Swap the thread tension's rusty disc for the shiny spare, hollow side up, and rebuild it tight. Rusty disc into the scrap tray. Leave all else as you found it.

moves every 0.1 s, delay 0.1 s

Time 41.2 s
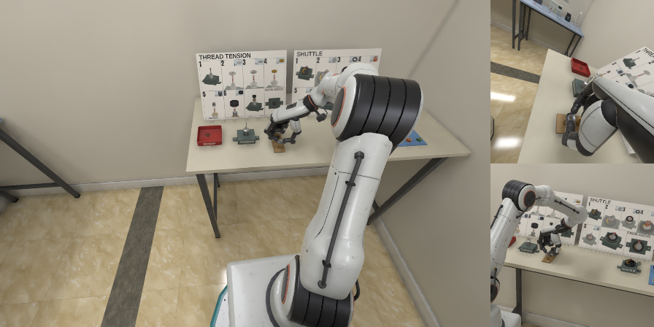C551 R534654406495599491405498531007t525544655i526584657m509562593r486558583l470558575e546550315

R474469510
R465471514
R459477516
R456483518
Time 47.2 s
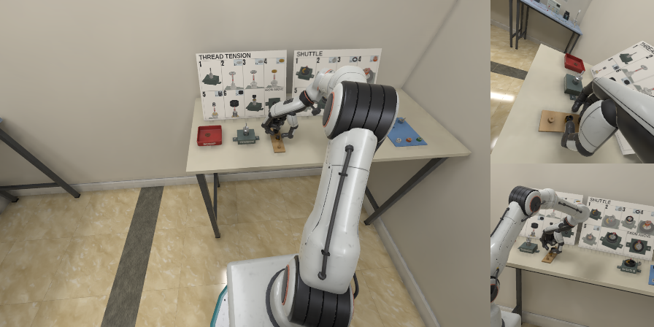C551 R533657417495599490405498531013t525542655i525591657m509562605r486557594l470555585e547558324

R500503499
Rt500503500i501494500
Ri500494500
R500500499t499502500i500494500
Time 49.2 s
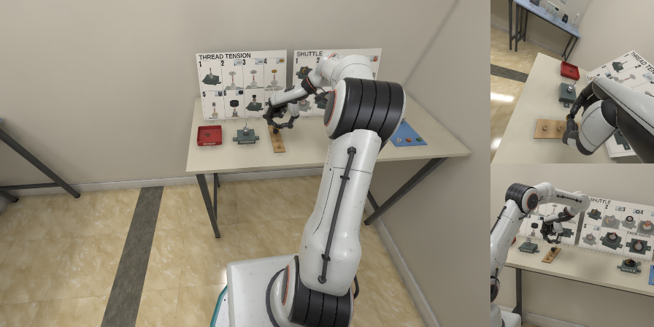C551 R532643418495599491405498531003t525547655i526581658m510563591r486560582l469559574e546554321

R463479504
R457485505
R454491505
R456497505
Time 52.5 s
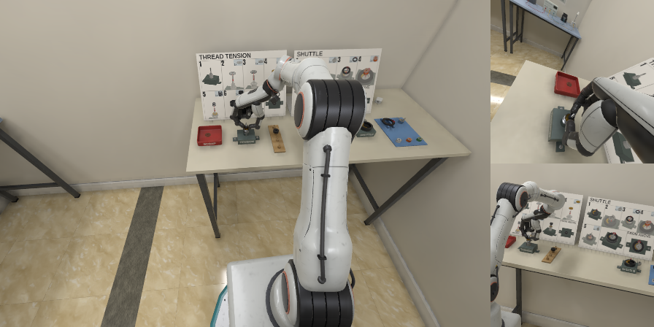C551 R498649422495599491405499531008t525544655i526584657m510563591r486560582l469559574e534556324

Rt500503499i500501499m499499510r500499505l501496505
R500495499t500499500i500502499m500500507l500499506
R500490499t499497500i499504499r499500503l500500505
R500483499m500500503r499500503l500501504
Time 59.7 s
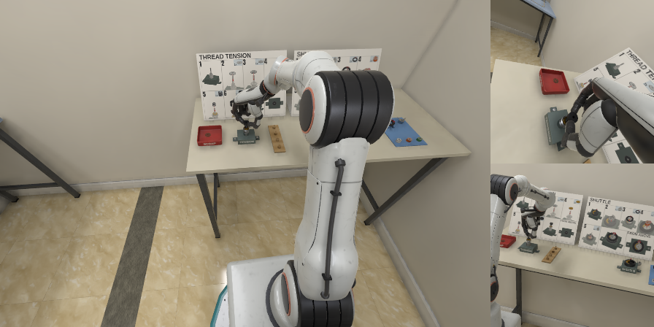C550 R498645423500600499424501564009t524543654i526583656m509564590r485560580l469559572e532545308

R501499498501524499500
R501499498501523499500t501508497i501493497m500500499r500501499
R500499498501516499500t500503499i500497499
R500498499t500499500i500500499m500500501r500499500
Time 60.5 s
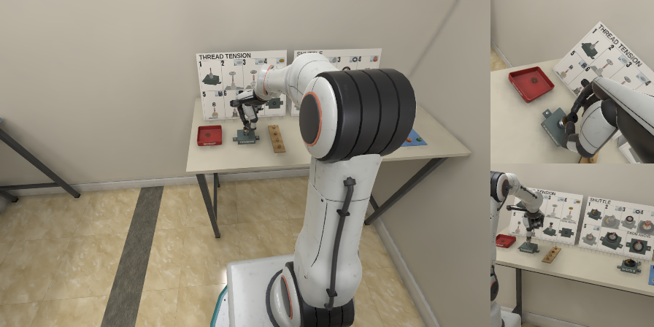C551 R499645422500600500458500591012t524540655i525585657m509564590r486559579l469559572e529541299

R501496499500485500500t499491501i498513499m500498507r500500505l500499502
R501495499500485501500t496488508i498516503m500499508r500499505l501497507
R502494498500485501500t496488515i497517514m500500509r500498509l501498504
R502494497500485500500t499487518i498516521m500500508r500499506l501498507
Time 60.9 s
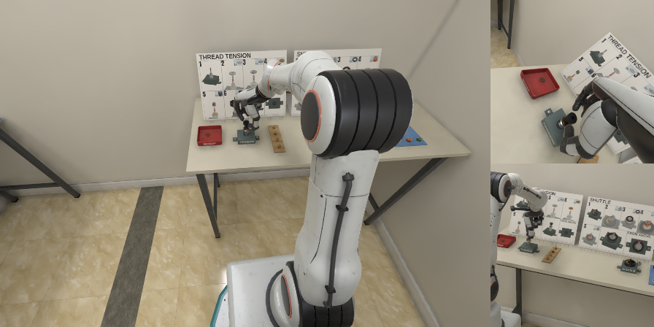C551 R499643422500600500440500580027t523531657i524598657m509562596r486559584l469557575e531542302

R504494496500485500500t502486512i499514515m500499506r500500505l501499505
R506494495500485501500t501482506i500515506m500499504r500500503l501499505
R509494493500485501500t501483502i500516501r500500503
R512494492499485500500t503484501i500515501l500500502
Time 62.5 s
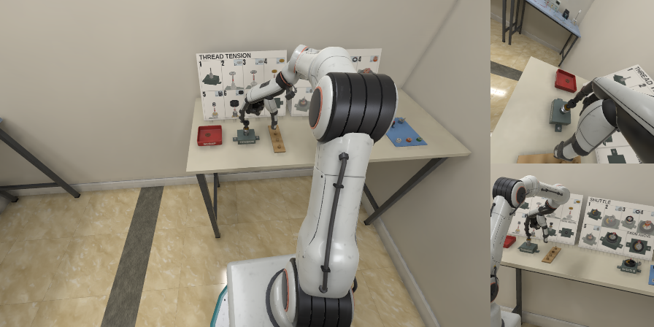C551 R512639420500600500405500530080t521498677i521637677m509561605r486558594l469555585e538549315

R516500484
R507500478i503494502
R495499478i504495502
R484500480i506498501
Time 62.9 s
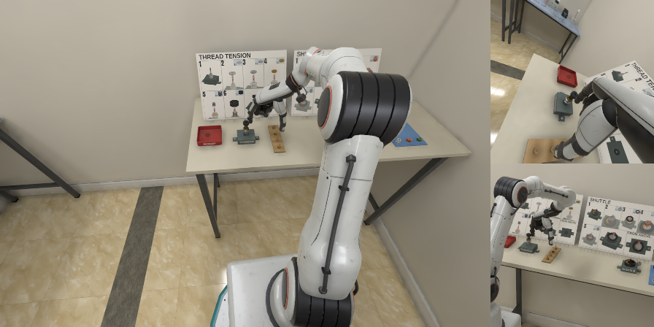C551 R519640416500600500405499532078t521498677i517634678m509561605r486558594l469555585e540547311

R478500492i503502500
R478499503i502506499
R484499513i500509499
R492499519i499509498
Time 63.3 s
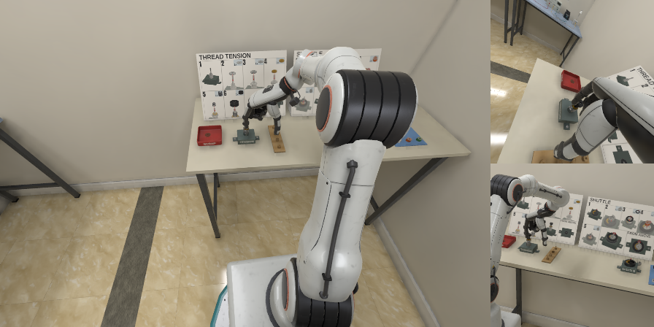C550 R512640412500600500405500531075t521498677i524628680m509561605r486558594l469555585e537545309

R504499520i498507498
R514499516500501500500i497502499
R520499505i497499500
R521499495i497496501
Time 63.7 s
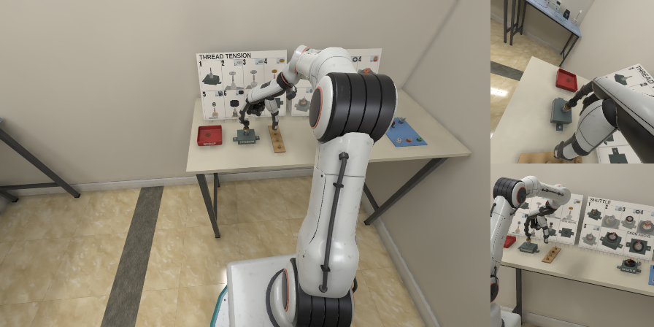C551 R512640419500600499405500530081t521498677i524640677m509561605r486558594l469555585e538550316

R515499485i499493502
R507500478i502490502
R496499478i504492502
R484500479
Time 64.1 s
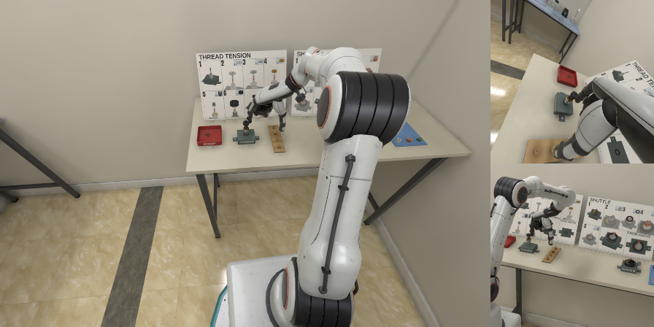C551 R519640417500600500405500532081t521498677i516640677m509561605r486558594l469555585e540547311

R477500490i504501500
R476500502i502505499
R479500515i501509499
R484500521i499510499
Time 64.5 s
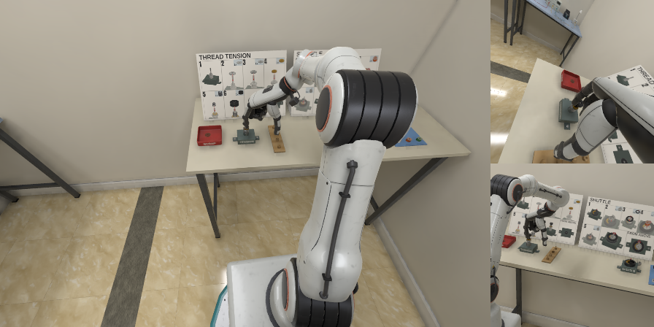C550 R512640412500600499405500531074t521498677i524626679m509561605r486558594l469555585e537545309

R491499516i498507499
Ri498502499
Ri498499500
hold
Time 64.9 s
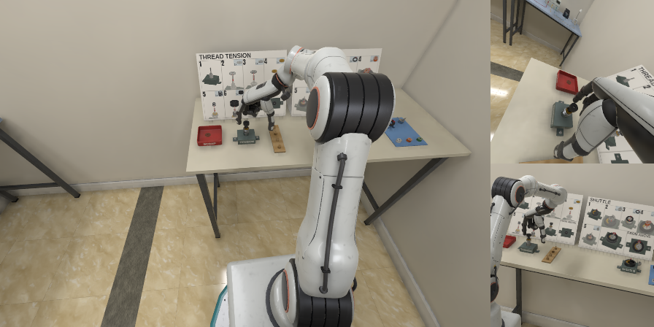C551 R508640418501600498405501531079t521498677i523636678m509561605r486558594l469555585e536548314

R502499500
R512499504501500501500
R522498507502500501500
R525499503
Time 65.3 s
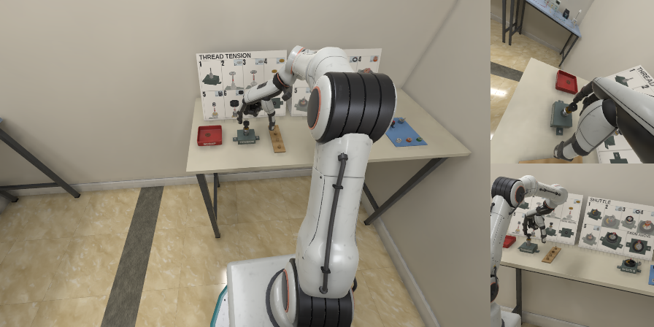C551 R510640419500600500405500531079t521498677i521635678m509561605r486558594l469555585e537549314

R522499495
R515500485i501495501
R507500478i503494501
R496500478i504495501
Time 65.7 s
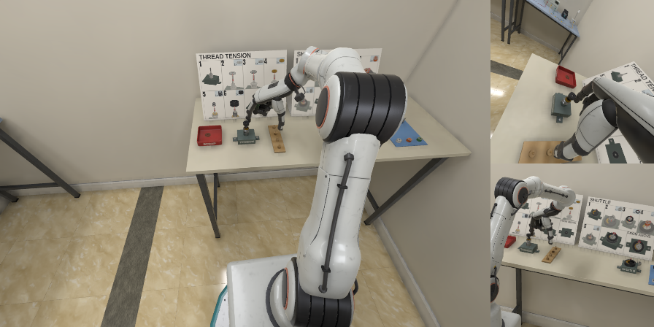C551 R518640418499600501405499532080t521498677i518637677m509561605r486558594l469555585e540548313

R485500481
R478500492i503502500
R477499502i502506500
R483500512i500510499
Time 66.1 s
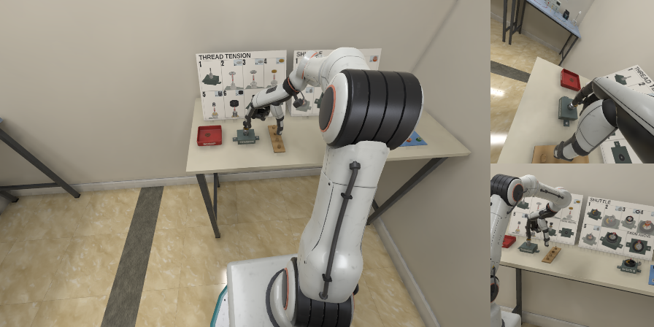C550 R514640412499600501405499532074t521498677i523626679m509561605r486558594l469555585e538545308

R492500519i498510499
R504499520i498507499
R513499516i497502499
R519499506i497498499
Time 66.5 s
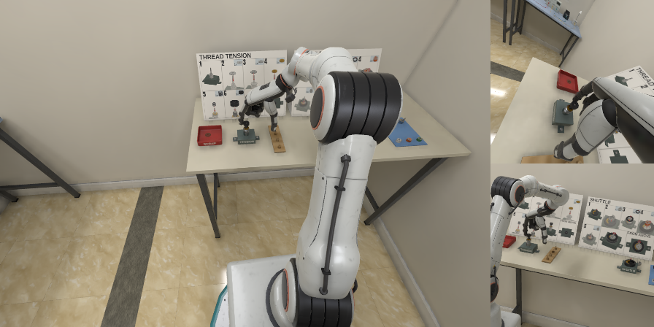C551 R511640418500600500405500530081t521498677i524639678m509561605r486558594l469555585e537548313

R521499496i497496500
R516499485i499493501
R507500478i501492502
R496500473i503493502
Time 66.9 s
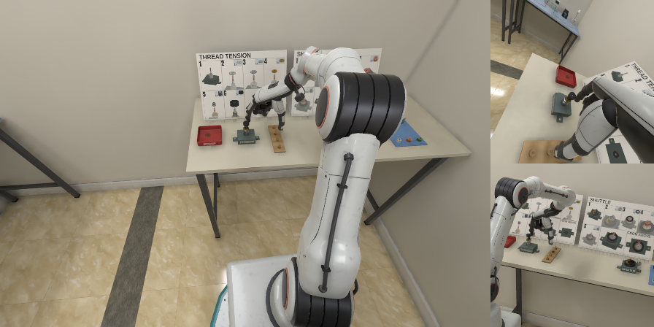C551 R519640418499600501405499531081t521498677i518639677m509561605r486558594l469555585e540548313

R485501472
R473500484i503501500
R466499499i501502500
R473499519i500502500
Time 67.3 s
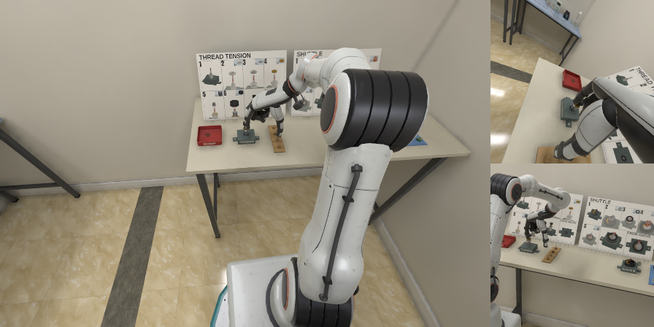C550 R514640410499600501405499531077t521498677i521632678m509561605r486558594l469555585e538543306

R485499531i500502500
R491499524500498501500
R491499511501497501500t500502500i500499500
R490499504501497500500t500508500i500493500
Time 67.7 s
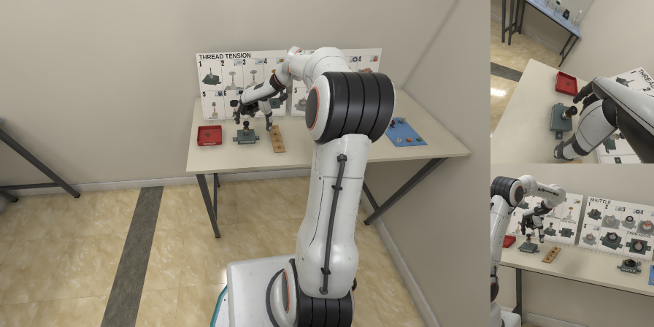C551 R505640419500600500405500530078t521498677i521634678m509561605r486558594l469555585e535549314

R490500504501497500500t500511500i500490500
R492501503501497500500t500511500i500490500
R493501502500496500500t500510500i500490500
R494501502500496501500t500510500i500490500
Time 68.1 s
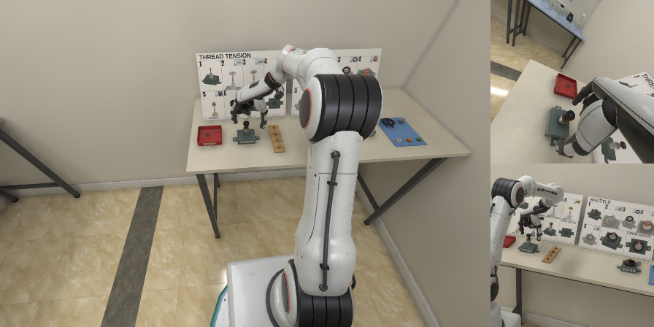C551 R501641421500600501403500525063t521509677i521624678m509561605r486558594l469555585e534550317

R495502502500497501500t500509499i500489496
R497502500500497500500t500509494i500489488
R498503499500497500500t500509487i501488479
R500503500501497500500t501508484i502490484
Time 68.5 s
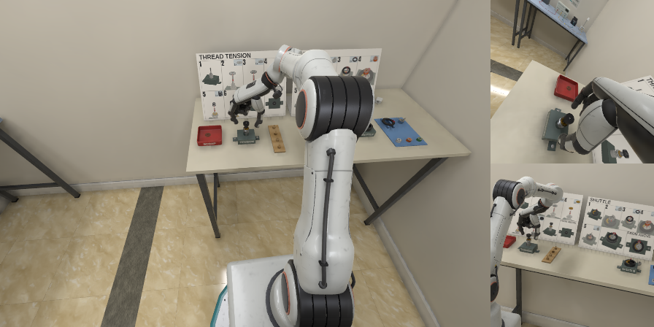C551 R498641422499600500402499520045t521520676i522611676m509561605r486558594l469555585e533553320

R501502500501496500500t500503492i502490492
R500502499500496500500t501505490i500497498
R500503499500497500500t501506493i500496499
R500504499500497500500t501504495i500498500
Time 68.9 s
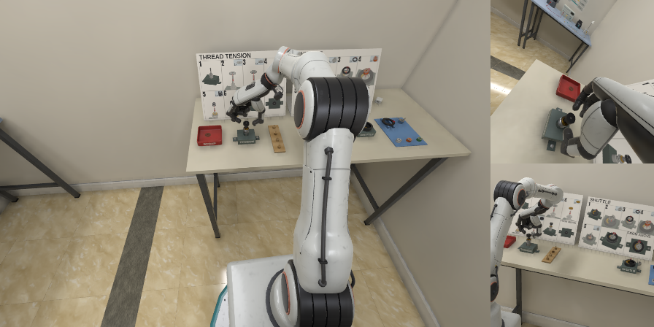C551 R498643422500600501401500515028t522529661i524596657m509561605r486558594l469555585e533554321

R501504499500497500500t501502499
Rt501502500
Rt501504500
Rt500503499i500498499r500500499
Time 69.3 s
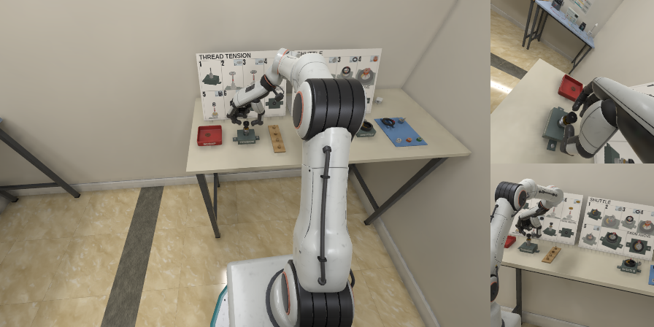C551 R498645422500600501401500510022t524534655i524595657m509561605r486558594l469555585e533555323

R500499499t500504499i501496498m500500497r500500497l501501497
Rt500504500i500498500m500501500r500499500l501500500
R500500499499500500500t500504501i500496501
R500501499i500496501r500500502
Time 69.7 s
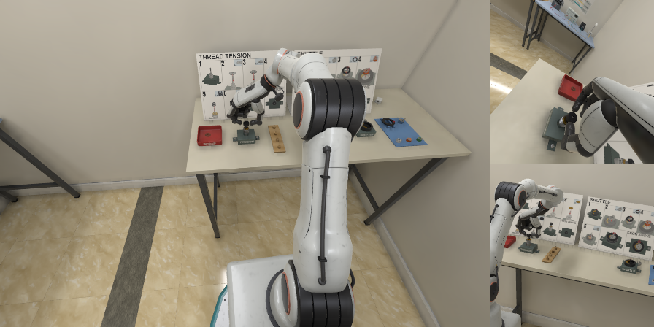C551 R498645422500600501401500510016t524539654i525592656m509562604r486557592l470556583e533555323

Rt500503500i500495500
Rt500498500i501494500
R501500499i501495500
Ri501494500
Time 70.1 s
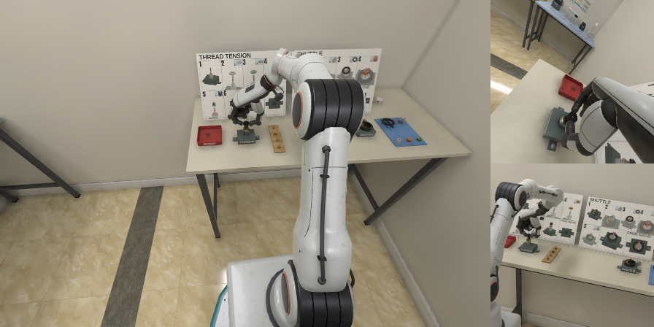C551 R498645422500600500401500510011t524542655i525587657m509562605r486557594l470555585e533556323

R501500499t500504499i500498498r500500499
Rt501508497i501495496m500500497r500500496l500501497
R501500499500503500500t501512496i501491495m500499495l501500496
R501499499500518500500m500500495r500500496l501501496
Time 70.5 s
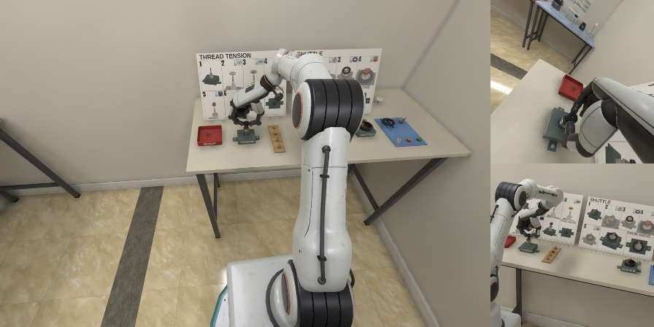C551 R498645422500600500401500510010t524541655i525584657m509562605r486557593l470555584e533556323

R502498499500535500500t501510497i502490496m500500495r500500496l501501496
R502498499501541500500m500500496r500500496
R502498499501537500500m500500496r500501496l500501497
R501498498501535500500m500500496r500501496l500501497
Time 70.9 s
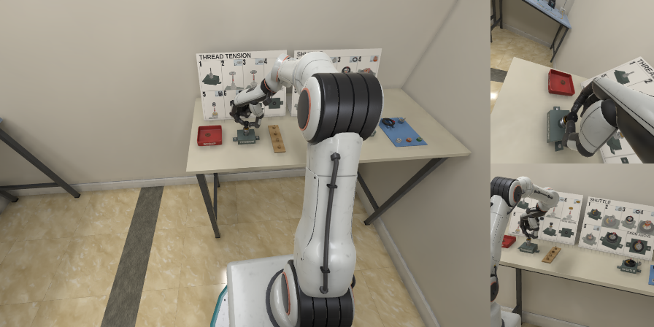C551 R498646422500600499413501550008t524543654i526584656m509562597r486557587l470557578e532548313

R501499498502529500500m500500496r499501496l500501497
R501499498502524499500m500500496r499501496l500501497
R501499498501521499500m500501496l500501497
R501499498501520499500
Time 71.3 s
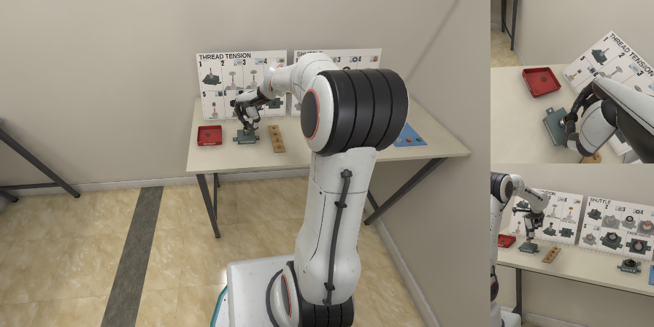C551 R499646422499600499444501583008t524543654i526584656m509562592r486558582l470558574e531542303

R501499498501519499500m500502498r500502498l500501499
R500499498501519499500
R500499498500519499500
R500499498500519499500
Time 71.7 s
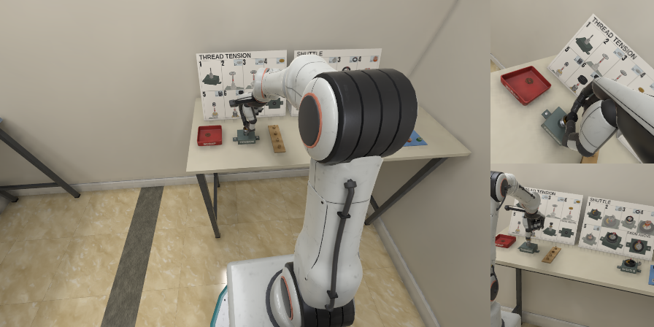C551 R499646422499600499468500595009t524543654i526584656m509564589r486559580l469559572e529540298

R500499498500518499500
R500499498501518499500
R500499498500519499500
R500499498500522499500
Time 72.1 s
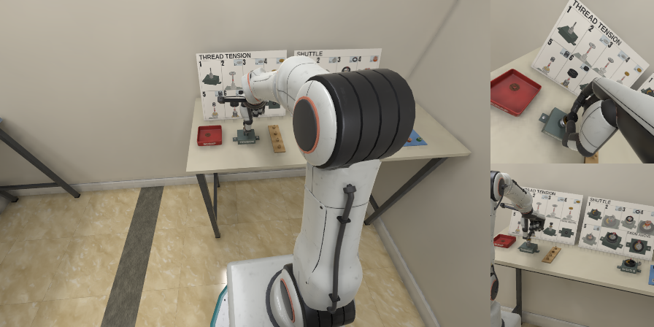C551 R499646422499600499499501600009t523543654i526584656m509564589r486560580l469560572e527540296

R500499498500526499500
R500499498500527499500
R500499498500530499500
R500499497500538499500
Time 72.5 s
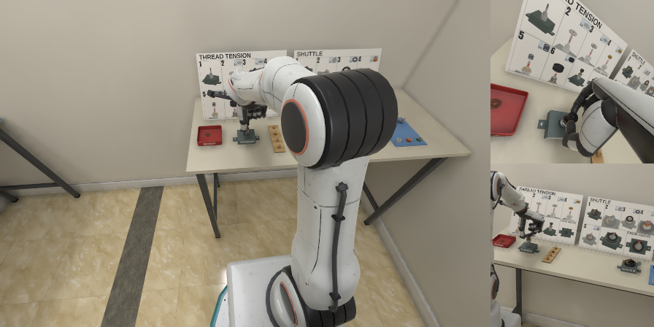C551 R500646422499600500535501594009t523543654i526584656m509564589r486560580l469560572e523541298

R499499497499544499500
R499499497499546499500
R499499497499545499500t503510496r499501499
R499500498499544499500
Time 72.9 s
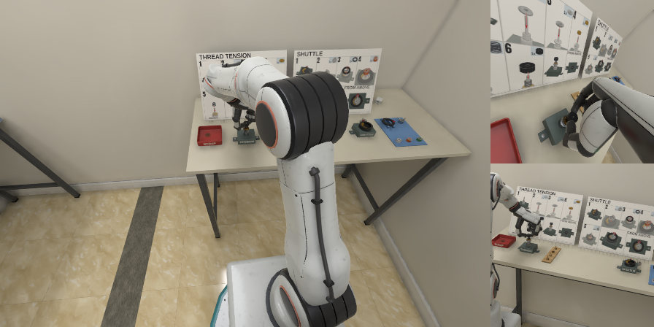C551 R500646421499600501583501556009t522543654i526584656m509564589r486560580l469560572e515547308

R499500498498544499500
R498500498498541500500
R498500498499538500500
R499499497499535500500t507510496
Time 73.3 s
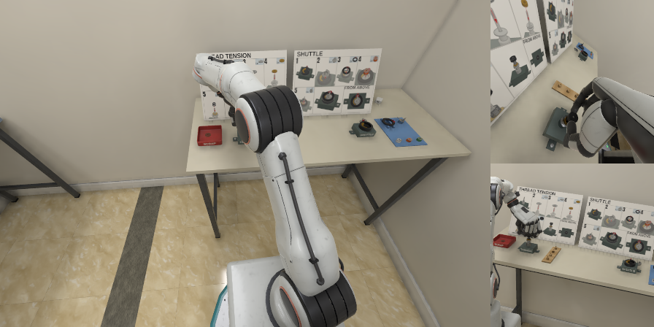C551 R499646421500600501600500502009t521543654i526584656m509564589r485561579l469560572e508561323

R498500498498529501500
R498500498499515501500
hold
hold
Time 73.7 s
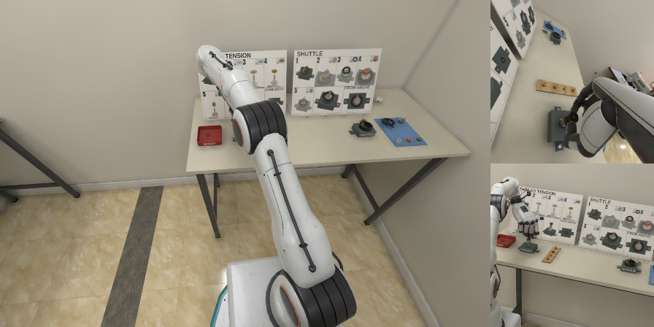C551 R499646420500600501591500458010t521543654i526585656m509564589r485561579l469560572e506573333

hold
Rt503506498i500494498
Rt500501500i500499500
Rt500499500i500501500
Rt500499500i500501500
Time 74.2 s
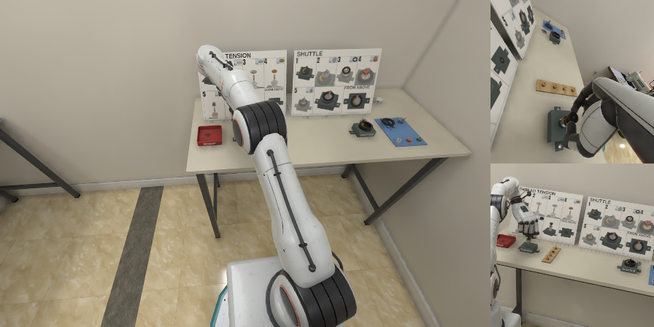C551 R499646420500600500591500458011t521542654i526585657m509564589r485561579l469560572e506574334

Rt501498500i500501500
Rt500497500i500502500
Rt501495500i499508499m500498505r500498503l500499502
Rt501498500i498508499m500499508r500497509l501497507
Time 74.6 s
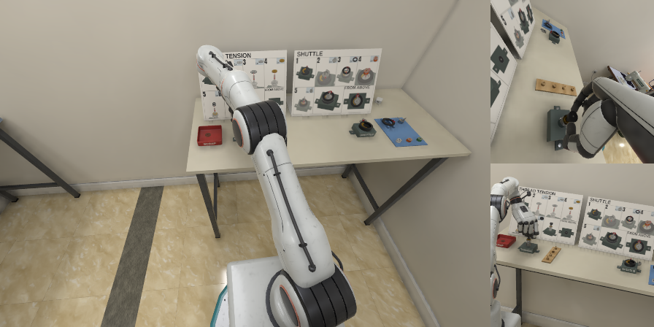C551 R499646420500600500590500457014t522540654i526588657m509564589r485561579l469560572e505574334

Rt502500500m500499508r500499507l501498505
Ri499501500m499500509r500499504l501498507
R502499499500494500500i500499500m499499507r500500503l501499506
R502499499500481500500t501501500m500499506l501498504
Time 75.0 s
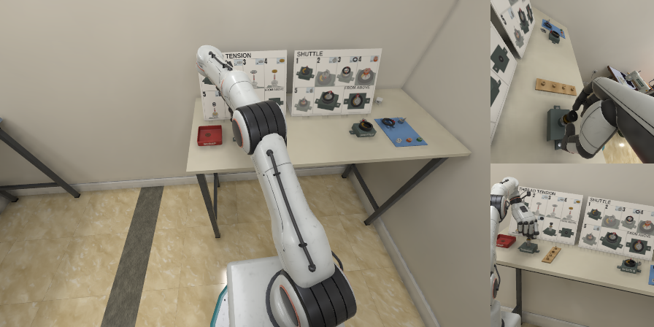C551 R499646420500600500590500457020t523538654i524596656m509563598r485558587l469557578e505574334

R502498499500470500500m500500503r500500503l501500502
R502498499501465500500m500500502r500500503l501500502
R501498499501468500500t500503500i500496500r500499504
R501498499501481500500t500504500i500495500l500500501
